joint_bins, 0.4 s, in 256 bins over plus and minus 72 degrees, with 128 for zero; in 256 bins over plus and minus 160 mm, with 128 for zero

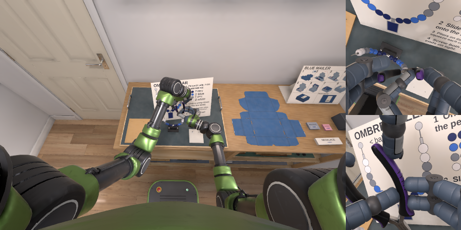R joints -1 -8 91 91 -62 17, 576 -61 1025, 87 41 -28, 33 -90 -28, 5, tips 0 -12 129, 12 9 130, -12 10 130. L joints -25 19 98 21 -82 134, 575 -37 1078, 16 7 -98, 32 -95 -2, 44, tips 0 32 144, 12 -24 145, -12 -36 147. Torso joints 780. Base. Camera 100 0 1769, 50 1 -87, 1 -100 0

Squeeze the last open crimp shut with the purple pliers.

128 128 128 128 128 128 0 128 128 128 128 128 128 128 128 128 128 128 128 128 128 128 31 128 122 126 128 134 127 128 137 125 128 128 128 128
